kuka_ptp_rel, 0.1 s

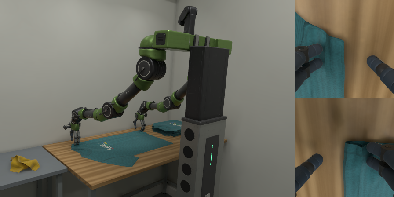R joints 9 40 42 14 -42 159, 759 -307 833, 3 0 -100, -100 -8 -3, 63, tips 0 -41 146, 12 39 147, -12 39 147. L joints 9 40 42 14 -42 159, 761 306 834, 3 0 -100, 100 -9 3, 64, tips 0 41 145, 12 -40 147, -12 -40 146. Torso joints 659. Base. Camera -837 1094 1449, 72 -67 -16, -67 -74 5

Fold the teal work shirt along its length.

R: PTP_REL {A1 -0.03, A2 -0.57, A3 1.86, A4 -0.33, A5 -1.25, A6 0.46}
R: GRIP(69.6)
L: PTP_REL {A1 -0.02, A2 -0.52, A3 1.82, A4 -0.32, A5 -1.26, A6 0.45}
L: GRIP(70.3)
